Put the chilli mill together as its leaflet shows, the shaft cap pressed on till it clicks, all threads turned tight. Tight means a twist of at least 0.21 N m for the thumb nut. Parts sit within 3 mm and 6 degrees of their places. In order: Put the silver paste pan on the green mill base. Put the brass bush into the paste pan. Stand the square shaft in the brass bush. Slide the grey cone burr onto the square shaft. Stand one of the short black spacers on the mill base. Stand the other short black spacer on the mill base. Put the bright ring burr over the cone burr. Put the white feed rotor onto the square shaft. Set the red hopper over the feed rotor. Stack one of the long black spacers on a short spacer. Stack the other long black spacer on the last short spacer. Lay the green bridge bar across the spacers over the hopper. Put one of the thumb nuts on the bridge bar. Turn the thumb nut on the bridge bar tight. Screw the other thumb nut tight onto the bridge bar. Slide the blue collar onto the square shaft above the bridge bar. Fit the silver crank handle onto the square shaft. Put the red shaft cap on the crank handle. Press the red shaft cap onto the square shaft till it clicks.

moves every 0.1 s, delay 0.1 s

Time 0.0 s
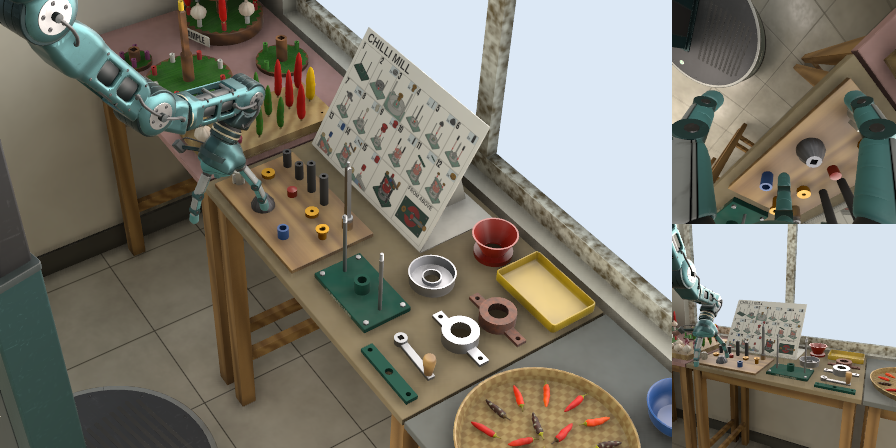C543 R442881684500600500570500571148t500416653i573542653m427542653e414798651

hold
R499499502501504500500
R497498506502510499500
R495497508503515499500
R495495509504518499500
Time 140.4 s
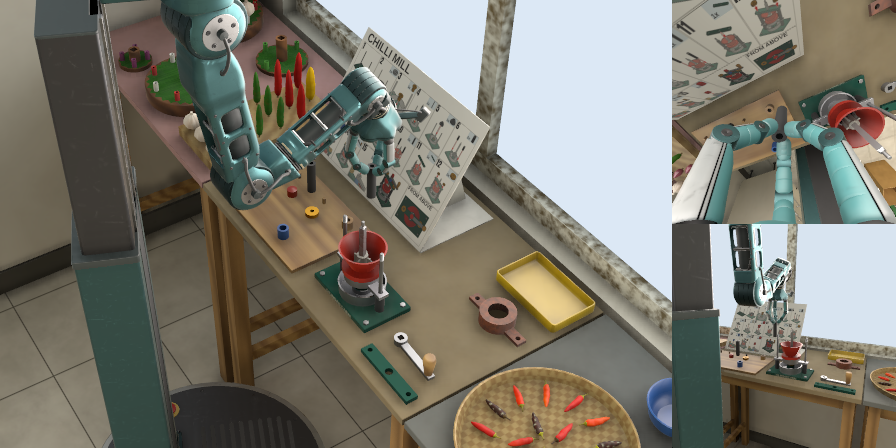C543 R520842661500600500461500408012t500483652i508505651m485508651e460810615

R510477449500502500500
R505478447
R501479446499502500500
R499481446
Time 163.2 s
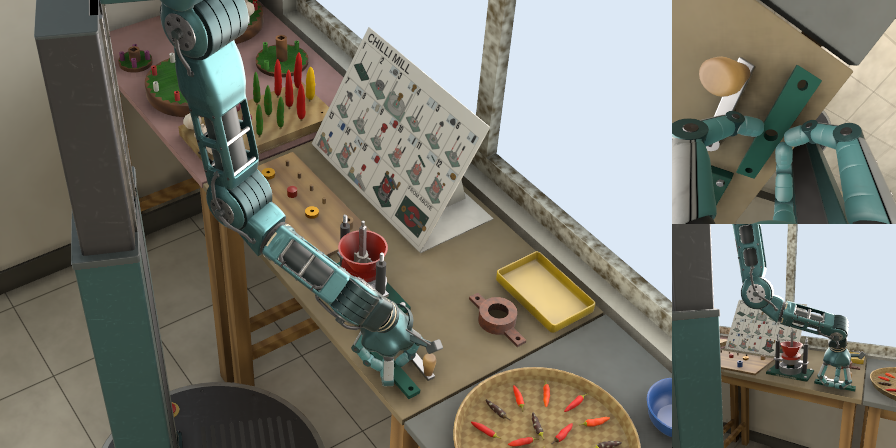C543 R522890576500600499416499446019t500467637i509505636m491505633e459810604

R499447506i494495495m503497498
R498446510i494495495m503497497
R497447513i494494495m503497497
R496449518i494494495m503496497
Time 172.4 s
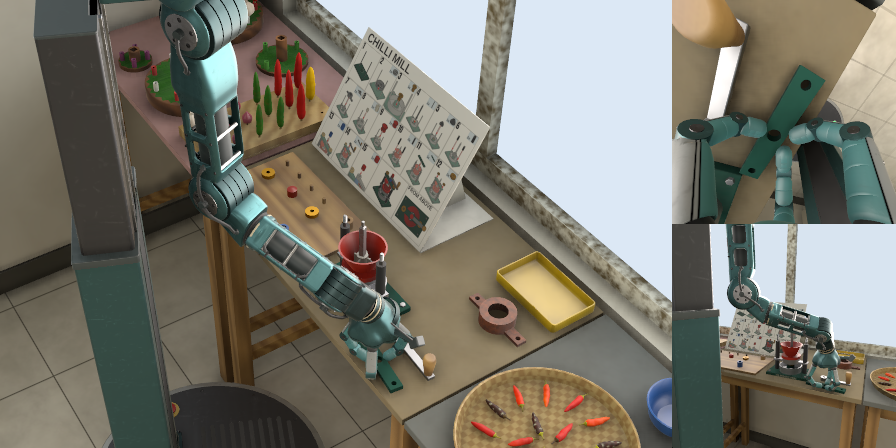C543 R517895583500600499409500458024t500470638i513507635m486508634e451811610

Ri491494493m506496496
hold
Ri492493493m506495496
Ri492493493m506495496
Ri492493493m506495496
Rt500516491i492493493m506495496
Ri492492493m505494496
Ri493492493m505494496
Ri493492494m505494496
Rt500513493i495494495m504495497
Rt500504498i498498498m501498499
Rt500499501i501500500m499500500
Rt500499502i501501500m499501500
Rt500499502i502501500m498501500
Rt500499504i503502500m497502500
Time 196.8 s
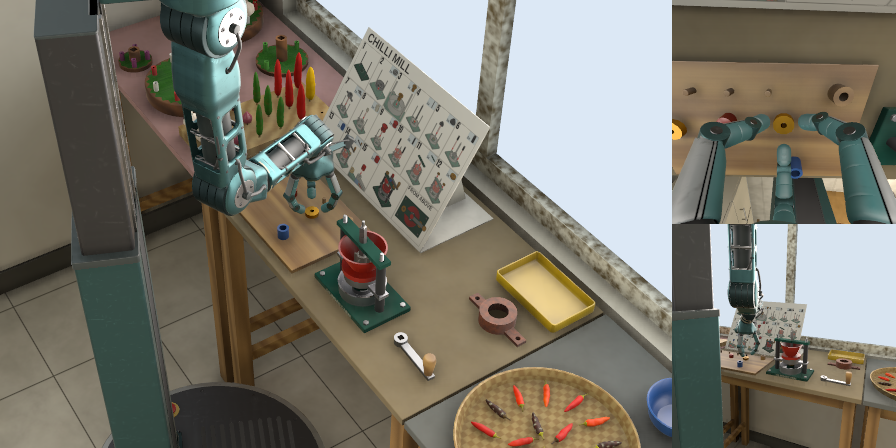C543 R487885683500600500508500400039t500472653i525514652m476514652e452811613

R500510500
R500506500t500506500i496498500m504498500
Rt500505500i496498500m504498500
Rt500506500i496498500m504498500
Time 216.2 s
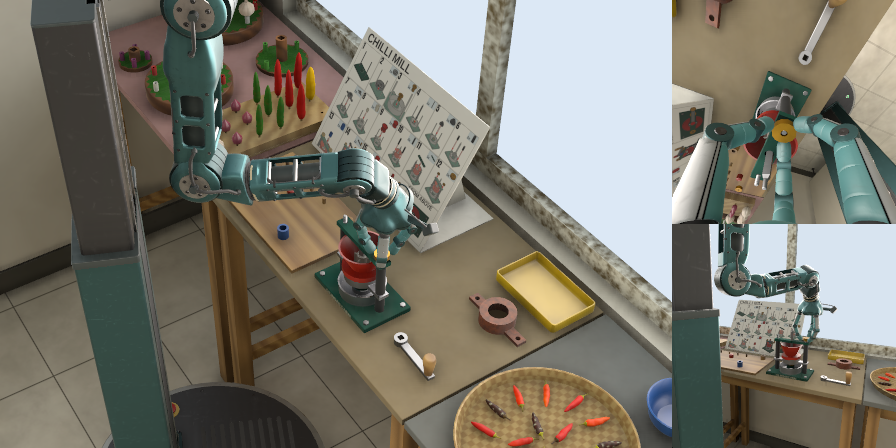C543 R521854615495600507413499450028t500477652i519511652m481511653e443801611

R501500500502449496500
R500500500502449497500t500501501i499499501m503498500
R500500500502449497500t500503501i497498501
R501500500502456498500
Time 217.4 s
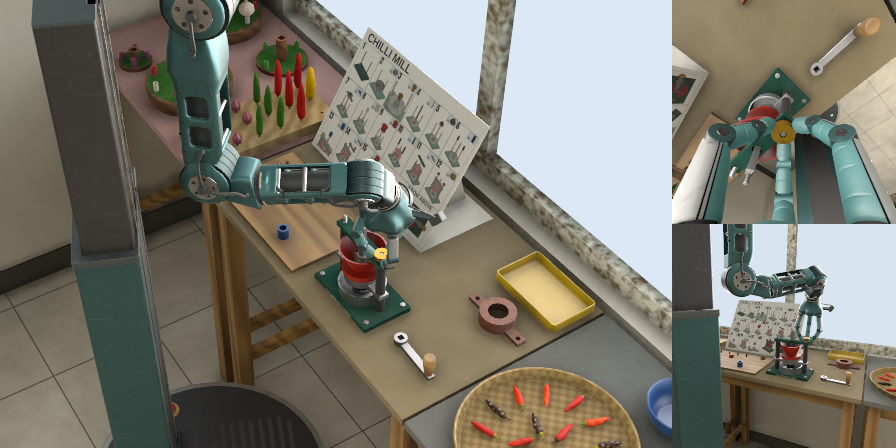C543 R521854615495600506424501435024t500479652i518510652m482510653e445801611

R500499501500511500500t500498500i501501500m499501500
R500500501501473498500t500498501i501501500m498501500
R501500500502454497500t500498500i501501500m498501500
R501500500502449496500
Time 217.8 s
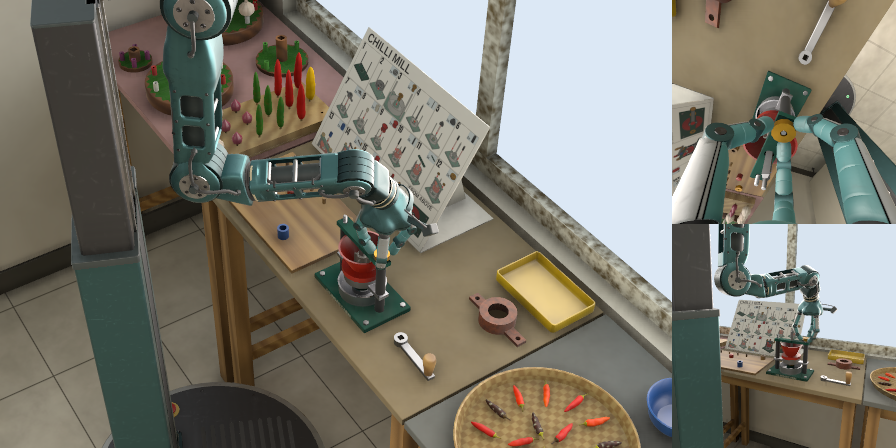C543 R521854615495600507414499450029t500477652i520511652m481511653e443801611

R501500499502449496500
R500500500502449496500t500502501i497499500m504498500
R500500500502449497500t500503501i496498500
R501500500502453497500t500504501
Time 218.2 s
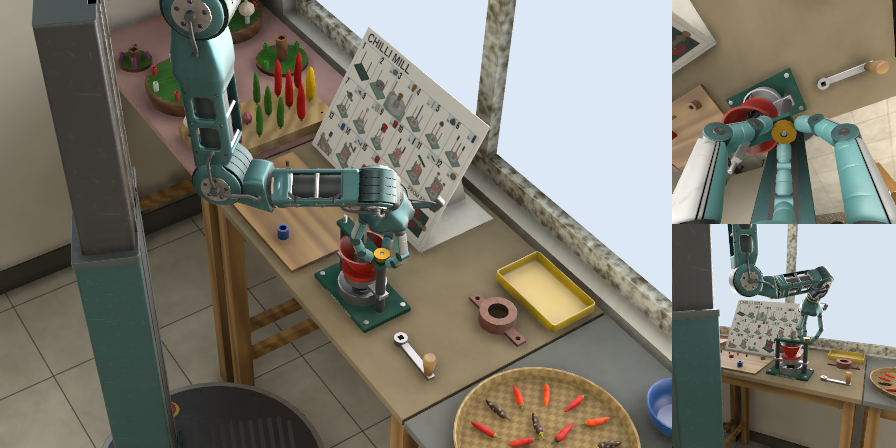C543 R521854615496600506470505405030t500476652i520512653m480511653e453801610

R501500500502470499500t500501499i498499499m503498498
R501500500501488500500t500504498i494496497m508496496
Rt500507496i490494494m512493493
Ri489494495m513493494
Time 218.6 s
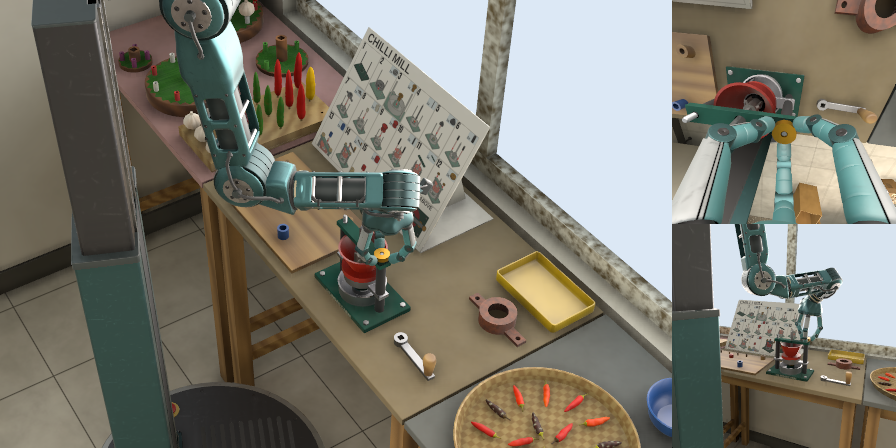C543 R521854615496600507515508401026t500479652i518511653m482511653e462801608

R501499500499504500500
R501499500499521501500i490494495
R501499500498539503500
R500499500498549503500
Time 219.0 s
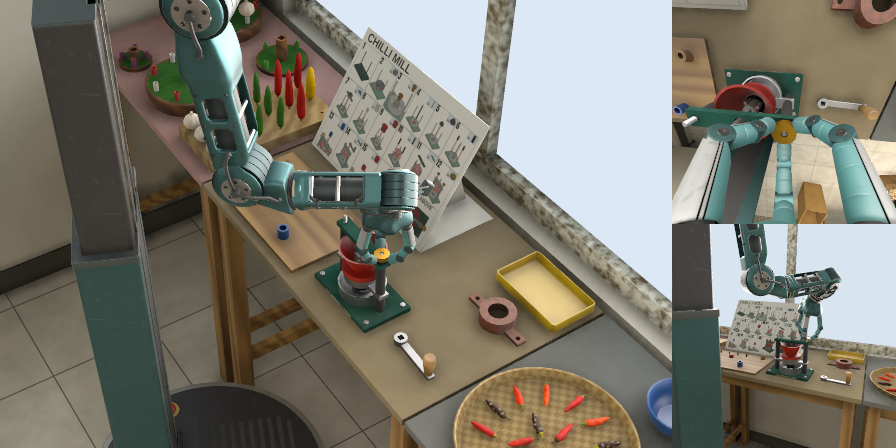C543 R521855615496600507504507400024t500480652i517510652m482510653e460801608

R500499500498551503500
R500499500498551503500
R500499500498551503500t500505498i492496496m509495495
R500499499497551503500t500501500i497498499m503498499
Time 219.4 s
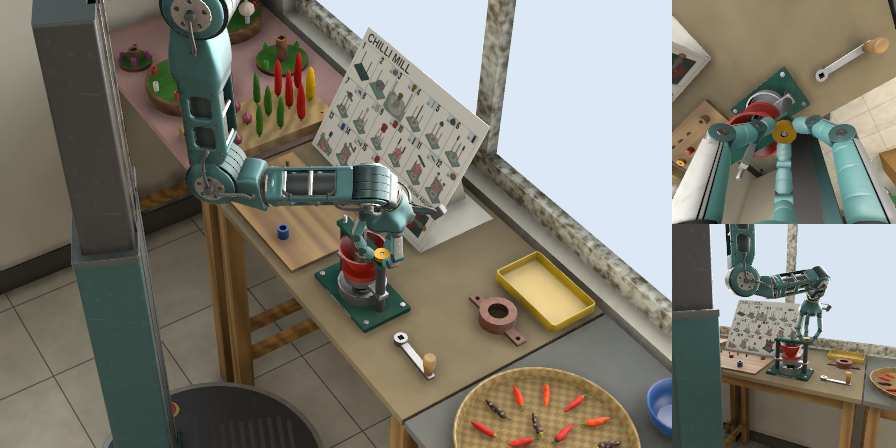C543 R521855616495600507437502423024t500480651i518510652m483510653e448802611

R500499500498544502500t500499500i501500500m499500500
R500499500500510500500t500499500i501501500
R500500500501473498500t500498500i502501500m499501500
R500500499502453497500t500498500m498501500
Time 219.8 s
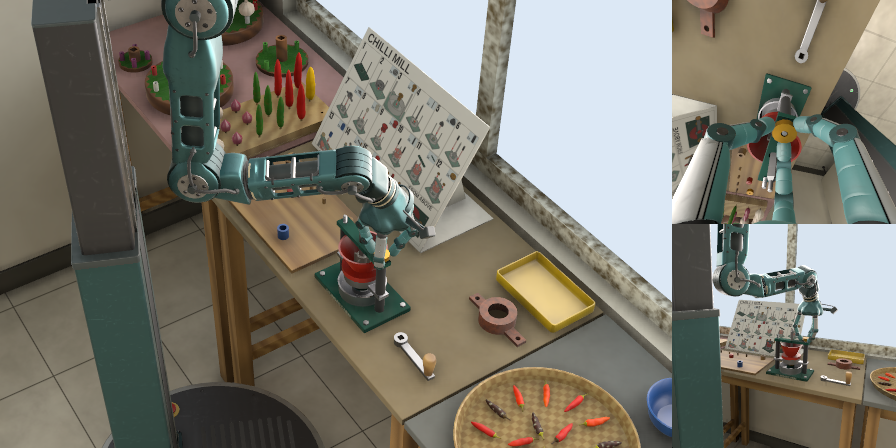C543 R521854616496600507407499463027t500478652i519511653m481511653e441801611

R500500500502449497500
R501500500502449497500
R501500500502449497500t500502500i497499500m504498499
R500500500503449497500t500504500i496498500
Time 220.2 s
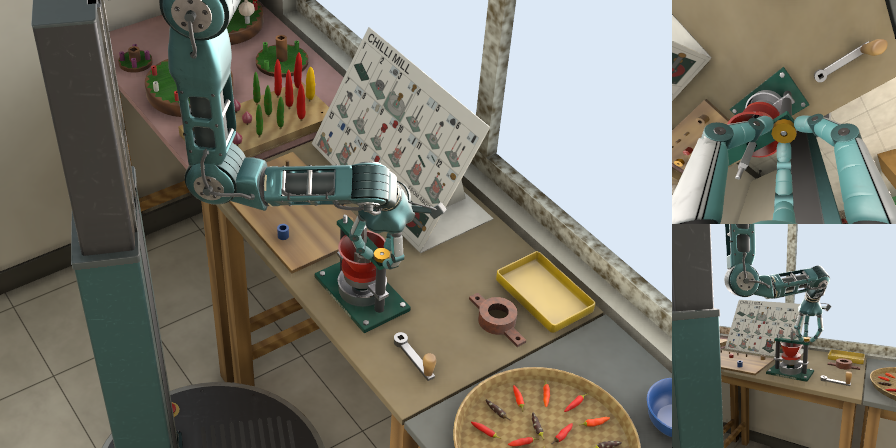C543 R521854615496600506453503412030t500476652i520512653m480512653e450802610

R500500500503456497500
R501500500501490500500t500499500i498499499
R500500500499527503500t500502499i494497497m506497497
R499500500498547503500t500505498i492495496m509495496
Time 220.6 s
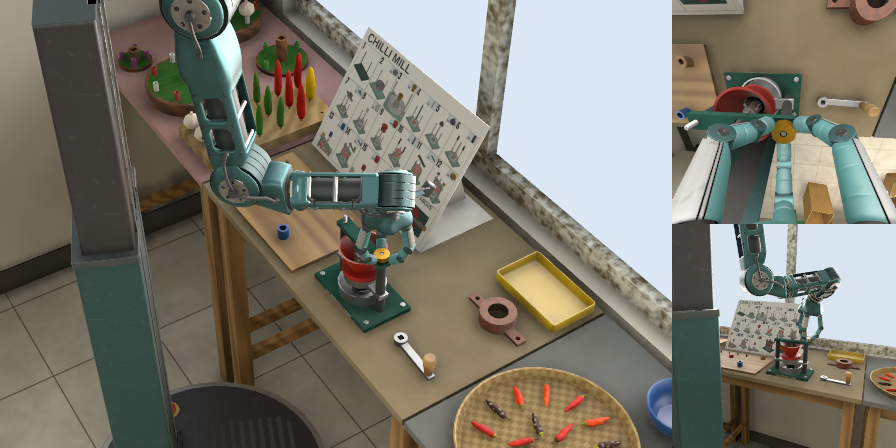C543 R521854615496600507502507400026t500478652i519511653m482511653e459801608

R499500501498551503500m510494495
R499499501498552503500t500506497i492495496
R500499501498552503500t500505498i494496497m508496496
R500499501497552503500t500502499i498499499m502499499
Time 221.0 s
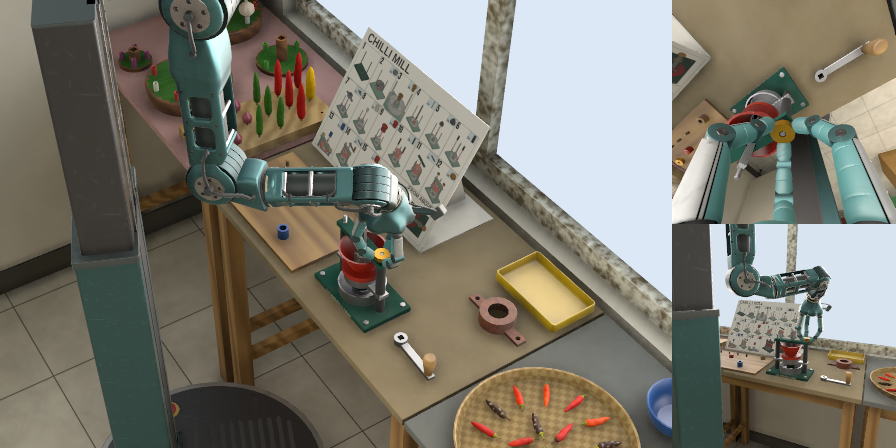C543 R521854615495600507430502428024t500479652i517510652m483510652e445801611

R501499501498545502500t500499500i501500500m499500500
R501499501500511500500t500498500i501501500m499501500
R500500501501474498500t500497500i502501500m498501500
R501500500501454497500
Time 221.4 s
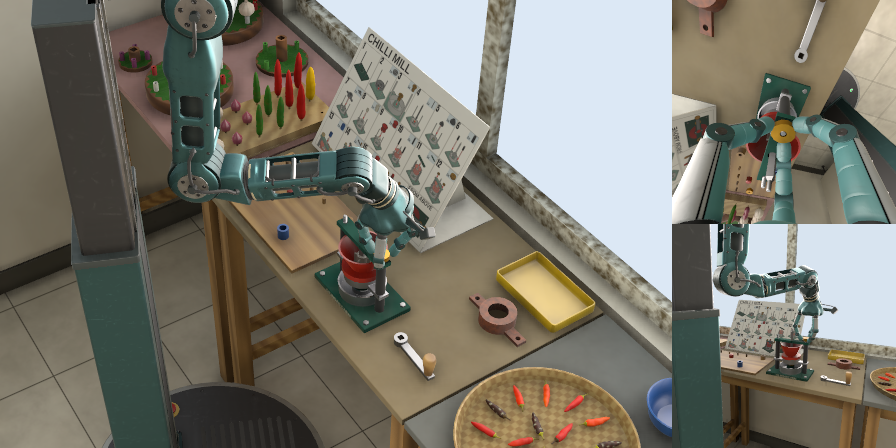C543 R521854615495600507410499457028t500477652i519511652m481511653e443801611

R501500500502449496500
R501500500503448496500
R501500500503449496500t500501501i498499501m503498500
R501500500502450497500t500503501i497498501m504498500
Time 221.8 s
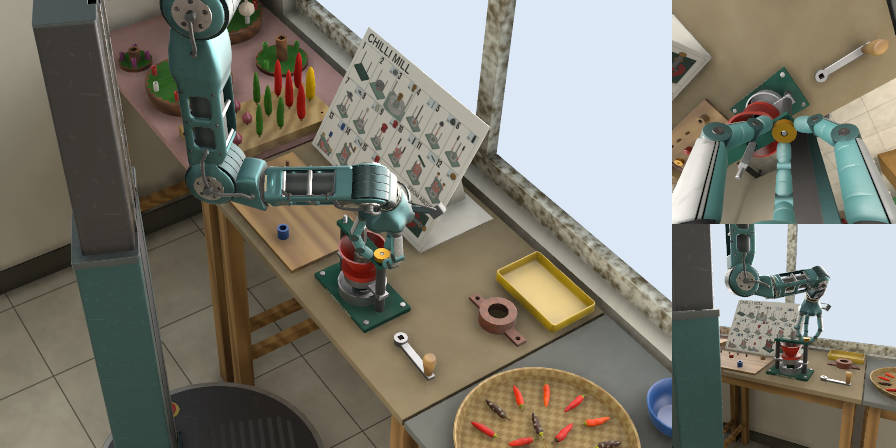C543 R521854616496600507453504412031t500475652i520511652m480512653e450802610

R500500500502456497500t500504501i501500500
R500500500500490500500t500505500m501499499
R500500500499527503500t500502498i494497497m505497497
R500500500498547503500t500505497i489494496m510494495
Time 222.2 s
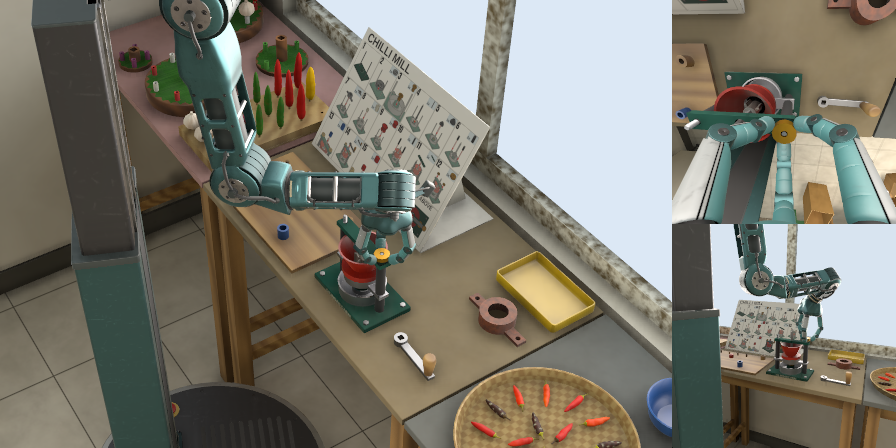C543 R521854615496600507502507400027t500478653i520511653m482511653e459801608

R500500500498551503500
R499499500498552503500
R499499500498552503500t500504499i493496497m507496497
R499500500497551503500t500501500i498499499m502499499
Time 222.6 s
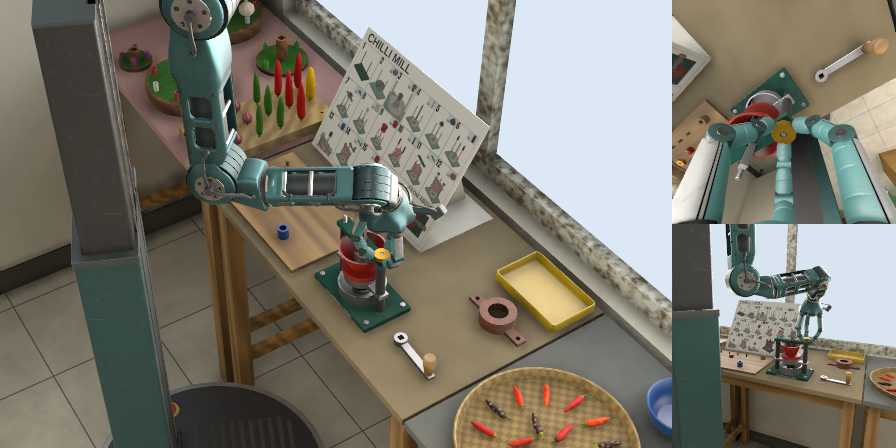C543 R521854615495600507437502423024t500479652i518510652m482510652e448802611

R500499501498544503500t500499500i501500500m499500500
R500499501500510500500t500498500i501501500m499501500
R499500500501473498500t500498500i501501500m498501500
R500501500501454497500t500498500
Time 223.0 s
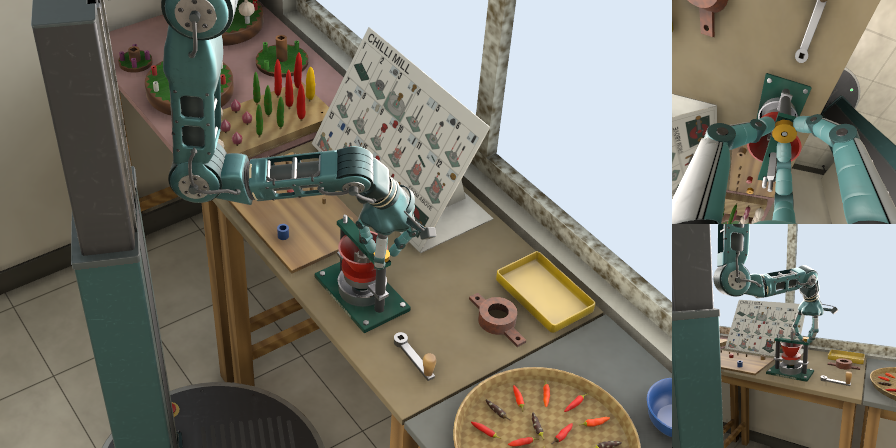C543 R521854616496600507407499463028t500478652i519511653m481511653e442801611

R501500500502450496500
R501500500502448496500
R501500500502449496500t500502501i499499500m503498500
R500500500502449497500t500504501m504498500
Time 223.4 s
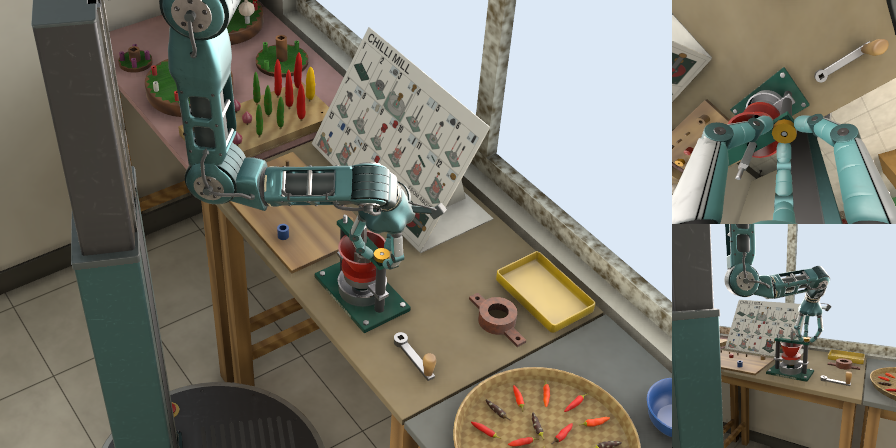C543 R521854616496600506453504412030t500476652i520512653m480512653e450802610

R500500499502453498500t500504500
R501500500502470499500t500502499i496498498m504498498
R501500500501488500500t500504497i492495496m508495495
R500500500500498500500t500505497i490494495m510494494
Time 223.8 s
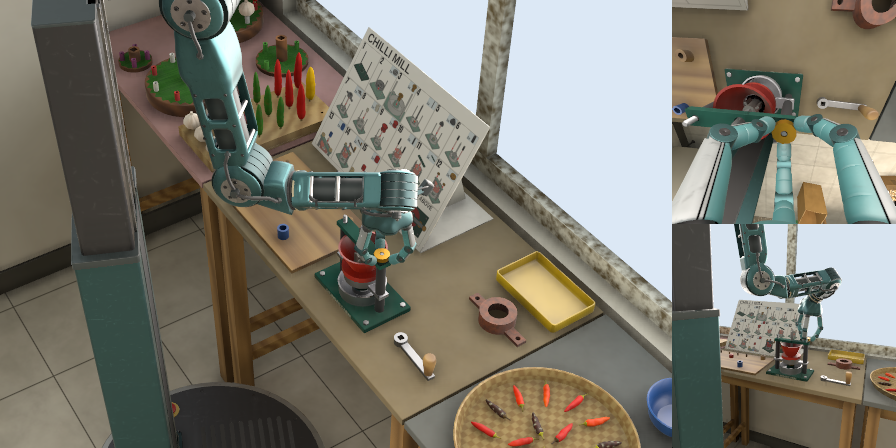C543 R521854615496600507513507401027t500479653i519511653m481511653e461801608

Rt500506497i490494495m511494494
R500499501500504500500t500504498i493496497m507496496
R500499500499521501500m507496497
R500499500498539503500
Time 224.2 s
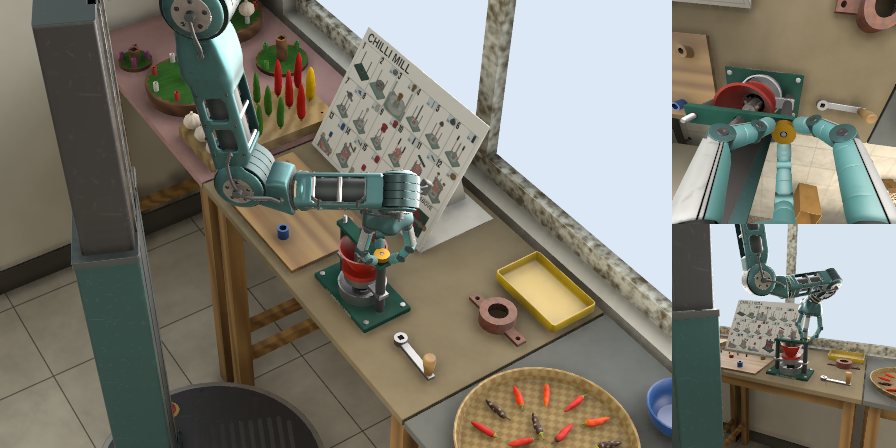C543 R521855615496600507513508401024t500480652i518510652m482510652e461801608

R500499500498549503500
R500499500498551503500
R500499500498551503500i493496497m509494496
R500499500498550503500i494496498m507496497
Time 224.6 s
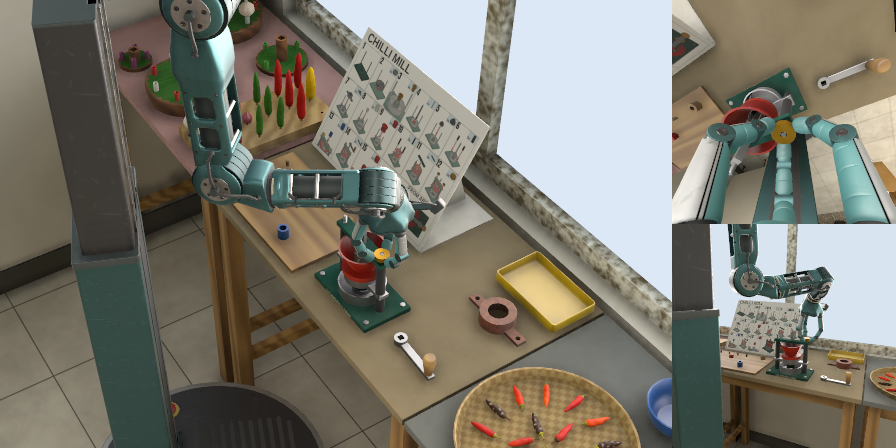C543 R521855615496600507451504413025t500479652i518510652m482510652e451802610

R500499500498550503500t500501499i498499499m502499499
R501499500498544502500t500499500i501500500m499500500
R501499501499510500500t500499500i501501500m499501500
R500499501501473498500t500498500i502501500m499501500
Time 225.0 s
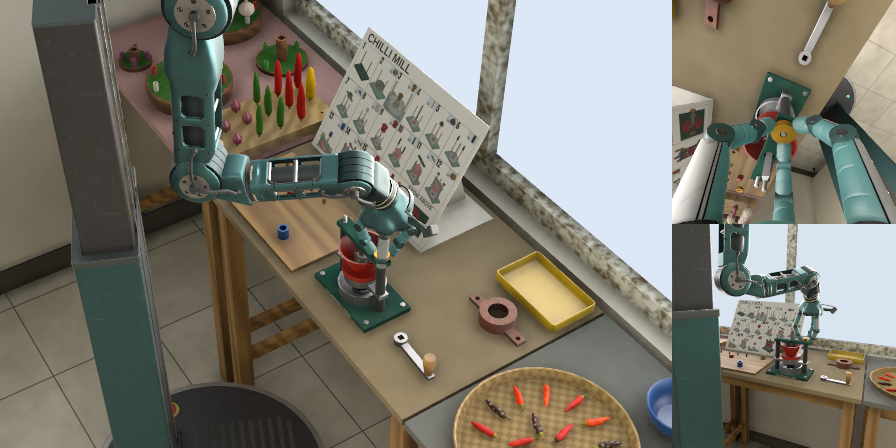C543 R521855615496600507407498464026t500479651i518511652m481511653e441801611

R500500500502454497500
R501500500503449497500
R501500500502449497500
R501500500502449497500t500501501i498499500m503498500
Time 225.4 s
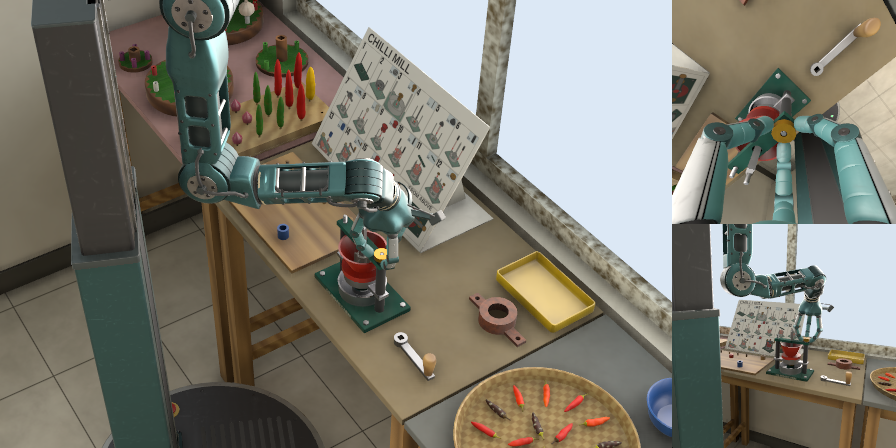C543 R521854615496600506437503422030t500477651i520512652m480512653e448801611

R500500500502449497500t500503501i496498500m501499499
R500500500502456497500m501500500
R500500500501490500500t500500499i499500500m502499499
R500500500499528503500t500503498i496498498m507496497
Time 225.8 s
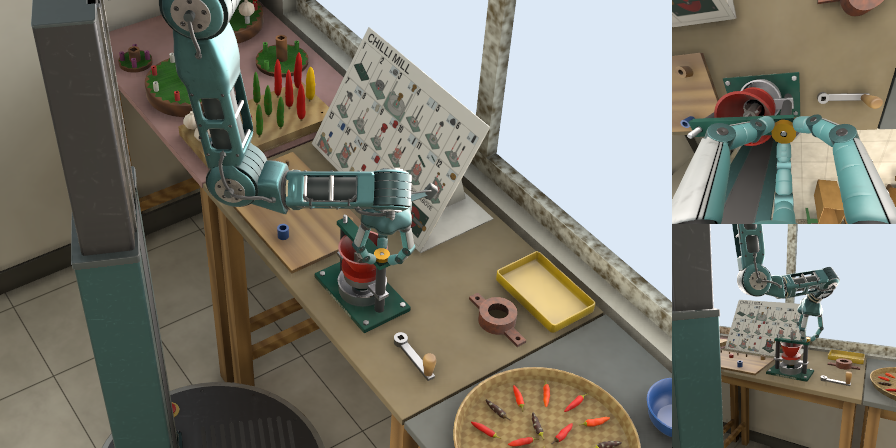C543 R521854615497600506503506400027t500478653i518510653m481511653e459801608

R500500500498547504500t500506497i492496496m512493495
R499500500498551503500t500508497i490494495m513493494
R499499500498551503500
R499499501498551503500t500505498i493496496m509495496
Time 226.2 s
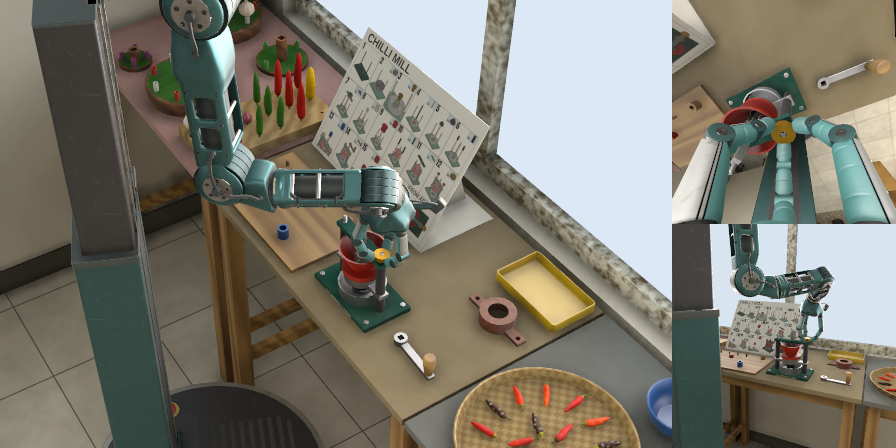C543 R521855615495600506452503412024t500479651i517510652m482510652e451802610

R500499501498551503500t500501499i498499499m503498499
R500499501498545502500t500499500i501500500m499500500
R500499501499511500500t500498500i501501500m499501500
R500500501501473498500t500498501i501501500m499501500
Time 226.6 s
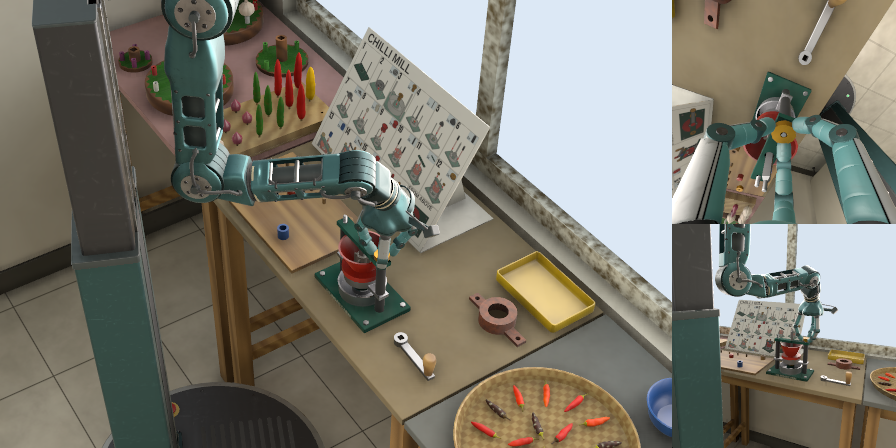C543 R521855615495600507407498464026t500479651i518510652m481511653e442801611

R500500500502453497500t500498500
R501500500502449496500
R501500499502449496500t500501500
R501500499502449496500t500501501m503498500
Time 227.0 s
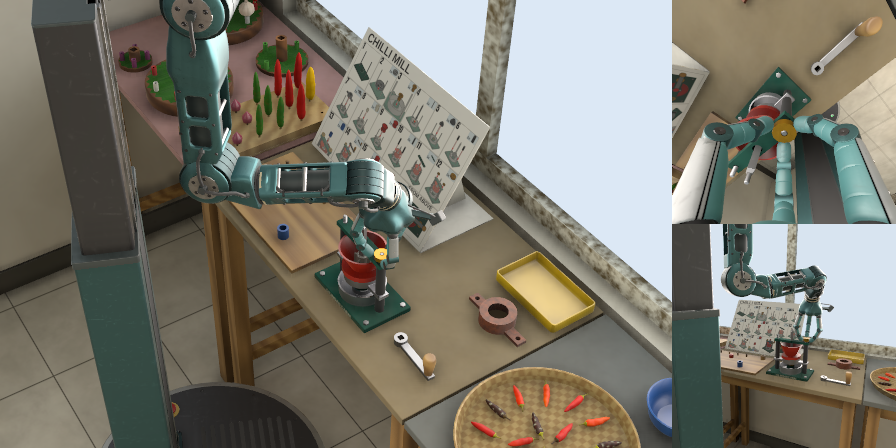C543 R521854616495600507438502422029t500477651i520511652m480511653e448801611

R500500500502449497500t500503501
R500500500502456497500t500499500m501499499
R501500500501490500500t500502499i496498499m505497498
R501500500499528502500t500505497i492495496m509495495
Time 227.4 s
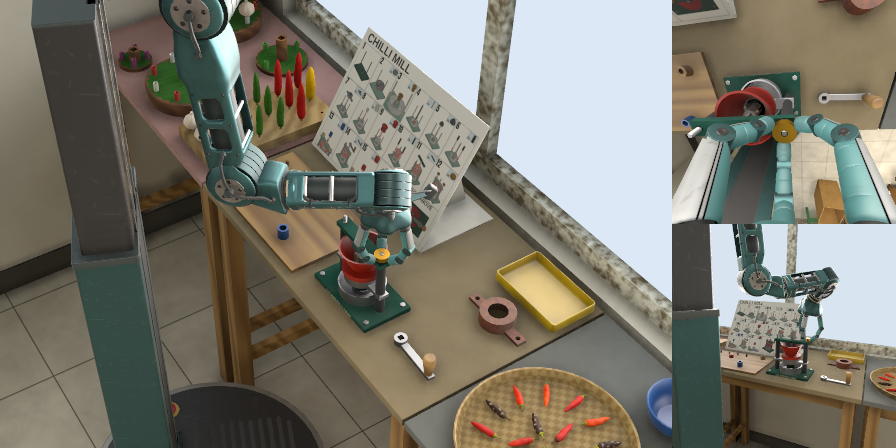C543 R521854615496600507503507400028t500478652i520511652m481511653e459801608

R500500500498547503500t500507497i489494495m512493494
R499500500498551503500t500506498i493496497m511494495
R500499501498551503500t500506498i492496497m512493495
R500499501498551503500t500505498i494497497m508495496
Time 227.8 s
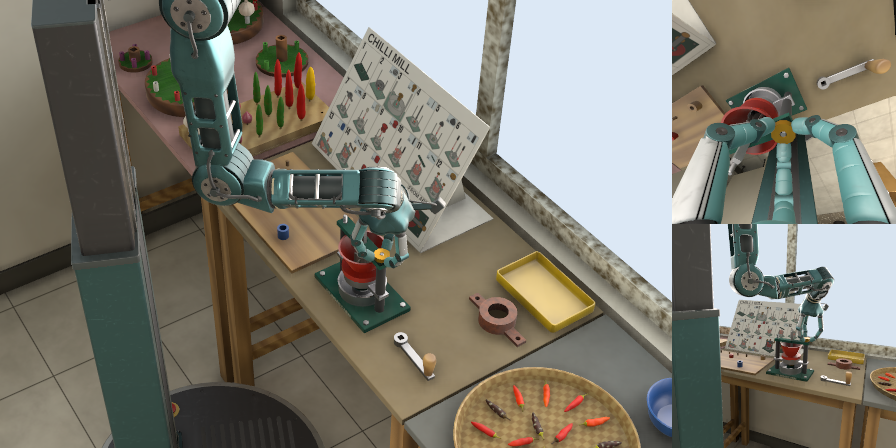C543 R521855615496600507452504412024t500479651i517510651m482511652e451802610

R500499500498551503500t500501500i498499499m503498499
R500499500498544503500t500499500i500500499m499500500
R500500500499510500500t500498500i501500500m499501500
R500500500500473498500
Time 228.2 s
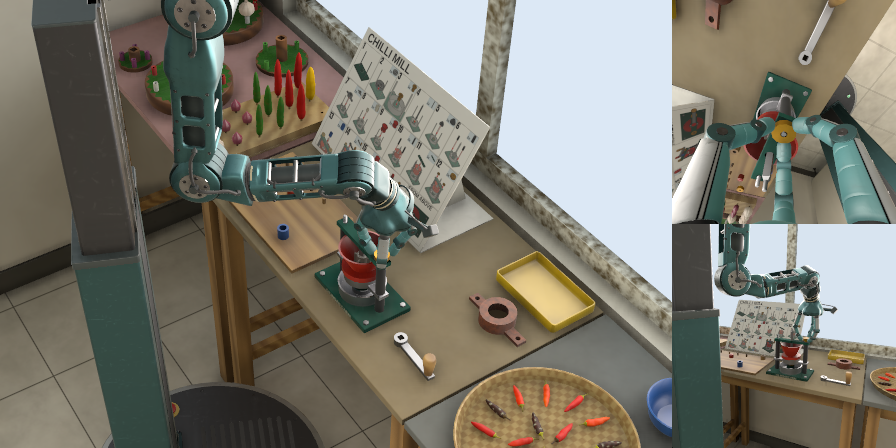C543 R521854615496600507406498467027t500478652i518511651m481511653e441801611

R500500500501453497500
R501500500502449497500
R501501500503449497500
R501500500503449497500t500500501i501501501m503498500
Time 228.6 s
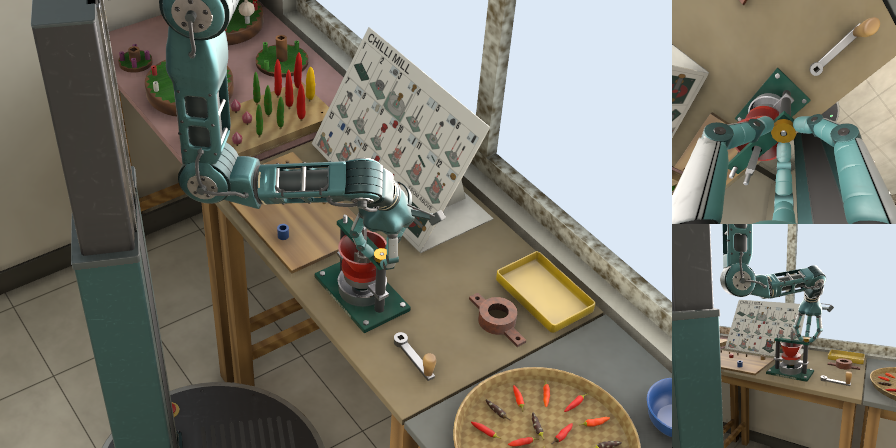C543 R521854615496600506437502422028t500477651i519511652m480511653e448801611

R500500500502449497500t500503501
R501500500502452497500m501499500
R501500500502469498500t500499500i499500500m502499499
Rt500502499i495497498m506496497
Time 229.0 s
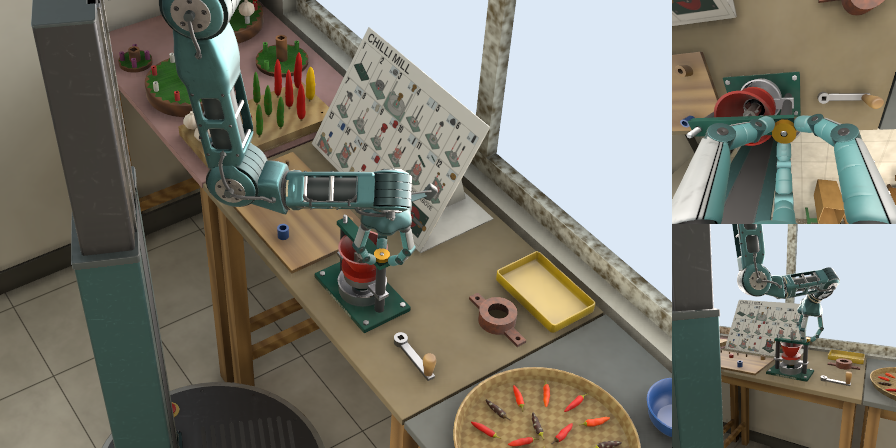C543 R521855615496600506505507400027t500479653i520512653m482511653e460801608

Rt500505497i490494496m511493495
Ri493496497m510494496
R500500500499503500500t500504498m508495496
R500500500499520502500m509495496
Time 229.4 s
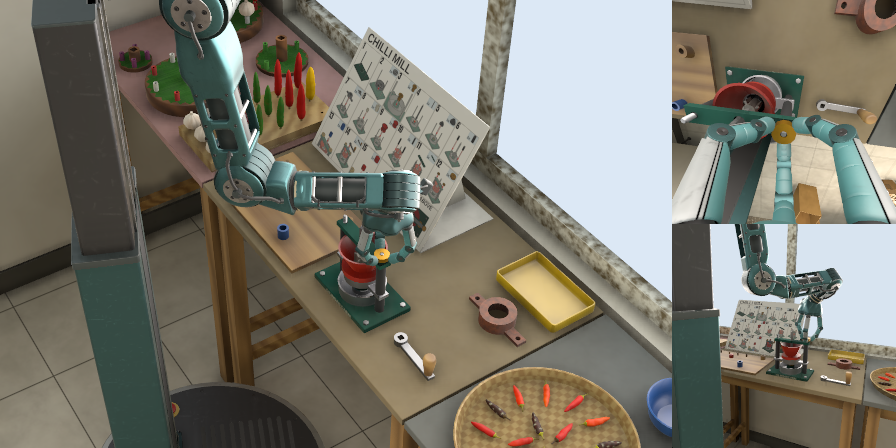C543 R521855615496600507515508401025t500479652i517510652m482510653e462801608

R500500500498539503500
R500499500498550503500
R500499500498551503500
R500500500498551503500t500505498i493496497m510494495
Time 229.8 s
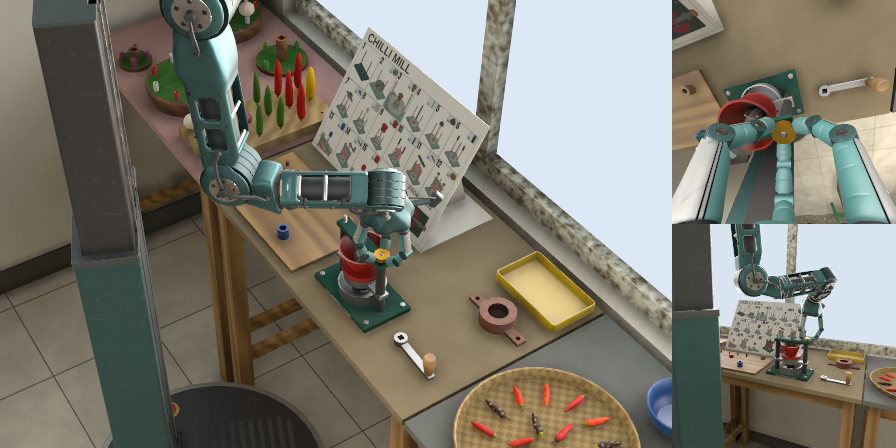C543 R521855615495600506469505405025t500479652i517510652m482510653e454801609

R500500501498551503500t500504498i495497497m508495496
R500499500498550503500t500501500i498499499m503498499
R500499501498543502500t500499500i501500500m499500500
R500499501499510500500t500498500i501501500m499501500
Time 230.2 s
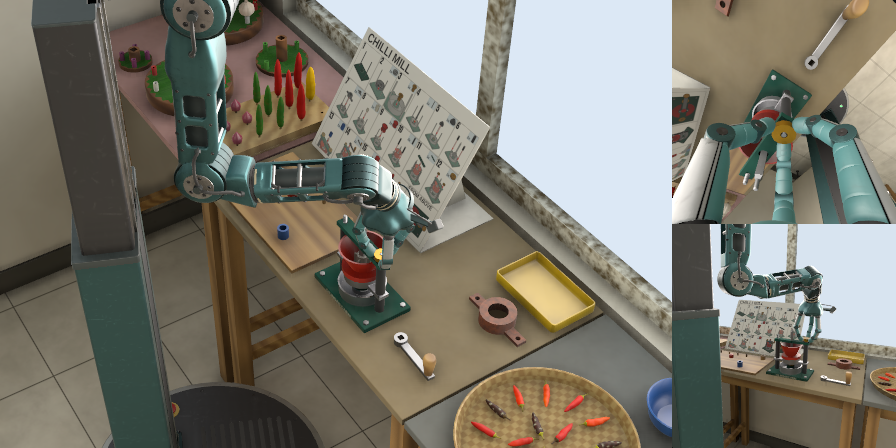C543 R521855615495600507413499451025t500479651i518510652m482510653e443801611

R499500501501473498500t500497500i502501500m499501499
R500501500502453497500t500498500
R501500500503449497500
R501500500503449497500m497502500
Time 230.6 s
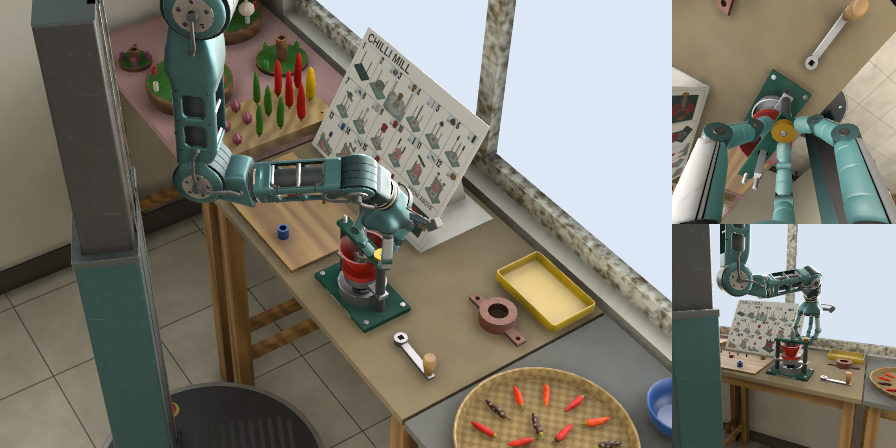C543 R521855615496600506424501435029t500476652i520511652m481511653e445801611

R501500500502449497500t500501501i499499501m503499500
R500500500502449497500t500503501i497498501m504498500
R500499500502456497500
R501500500501490499500i499499500m501499500
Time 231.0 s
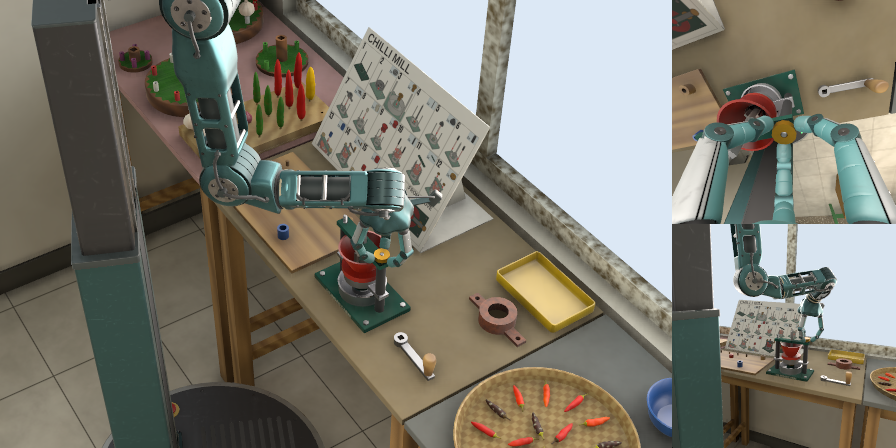C543 R521855616496600506488506401028t500477652i519511653m481511653e457801609

R501500500499528502500t500502498i495497497m505497497
R500500500498547504500t500505497i491495495m510494495
R499500500498551504500
R500499501498551503500t500506498
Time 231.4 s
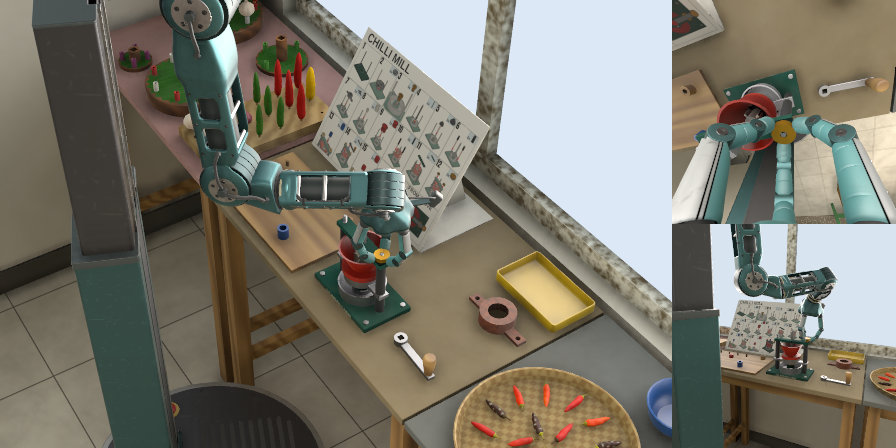C543 R521855615495600507469505405025t500479652i517510652m481511653e454801609

R500499501498551503500t500503499i496497498m506497498
R500499500498551503500t500501499i498499499m502499499
R500499500498544502500t500499500i500500499m499500500
R500499500499510500500t500498500i501500500m499501500
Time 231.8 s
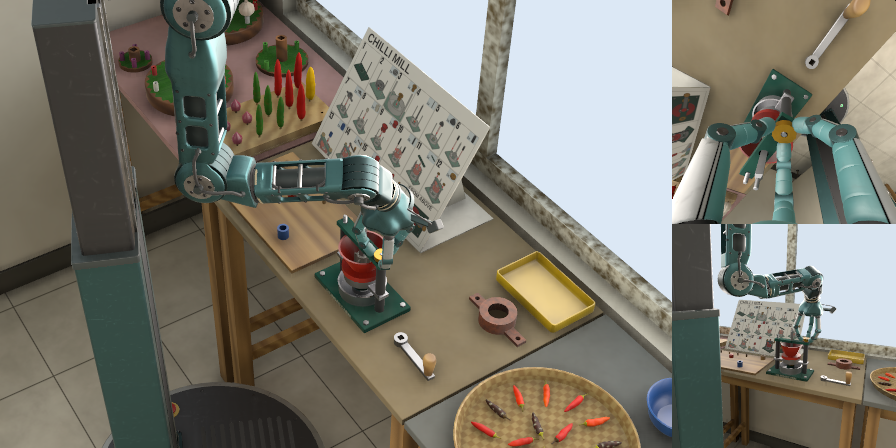C543 R521855615495600507413499451025t500479651i518510652m482511653e443801611

R500500500500473498500t500498500i501501500m498501500
R500501500502453497500
R501501500503449496500
R501500500503449496500t500501500
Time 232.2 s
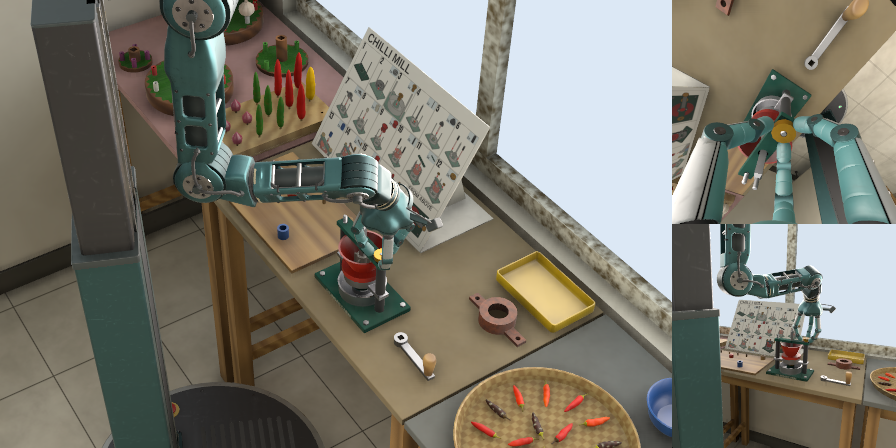C543 R521855615496600506424501435029t500477651i519511652m480512653e445801611

R500500500502449497500t500500501i501500500m503498499
R500500500502449497500t500503501m504497499
R501499500502456497500t500503501m504498500
R501499500500490500500t500499500m501500500
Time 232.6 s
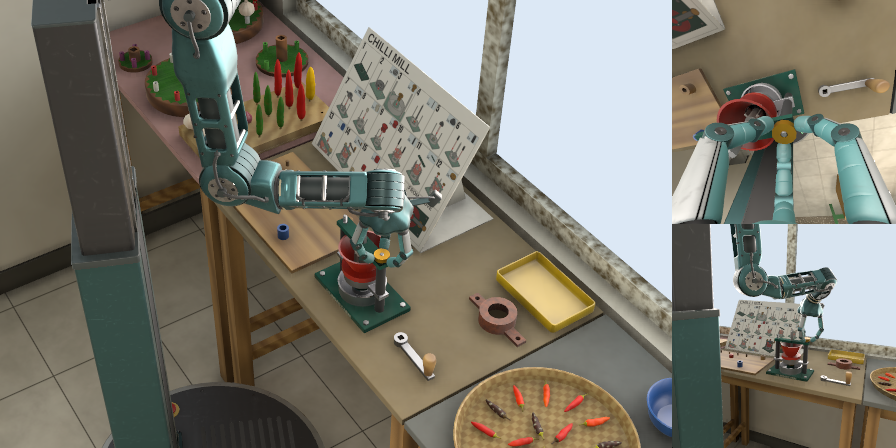C543 R521855615496600507488506401029t500477652i520512652m481511652e457801609

R500500500499527502500t500502499i495497499m505497498
R500500500498547503500t500505497i491495496m509495495
R499500501498551503500i492495497
R500500501498552503500t500506498m509495496
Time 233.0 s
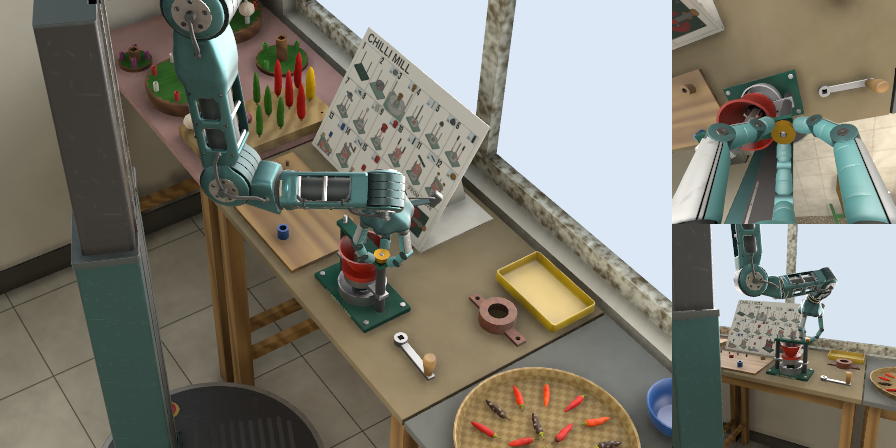C543 R521855615496600507470505405025t500479652i518510652m482511653e454801609

R500499501498552503500t500504498i495497498m507496497
R500499501498551503500t500501499i498499499m502499499
R501499501498544502500t500499500i501500500m499500500
R501499501499511500500t500498500i501501500m499501500
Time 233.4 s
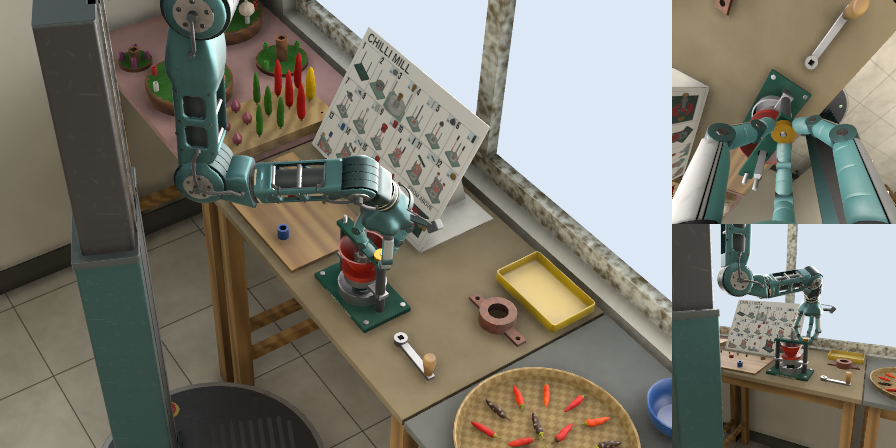C543 R521855615495600507413499450025t500479651i518510651m482511652e443801611

R500500500501474498500i501501500m499501500
R500501500502453497500
R501500500502449496500
R501500500502449496500
